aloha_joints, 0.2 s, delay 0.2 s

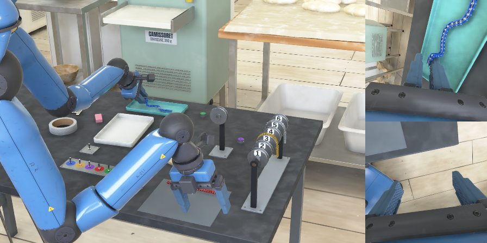R joints -5 8 121 0 -112 133, 501 -176 119, 29 3 -96, 77 -61 21, 94. L joints 48 27 69 1 -54 98, 524 709 34, 45 49 -75, -39 -64 -66, 18. Torso joints 671. Base. Camera 172 -1281 890, 22 88 -43, 97 -26 -3
[0.841, 0.464, 1.204, 0.009, -0.942, 1.703, 0.19, -0.093, 0.142, 2.110, 0.001, -1.958, 2.314, 1.00, 0.671, 0.000, 0.000, 0.000]

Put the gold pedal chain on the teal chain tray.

[0.831, 0.395, 1.427, 0.028, -1.096, 1.713, 0.26, -0.093, 0.143, 2.109, 0.001, -1.957, 2.313, 1.00, 0.671, 0.000, 0.000, 0.000]
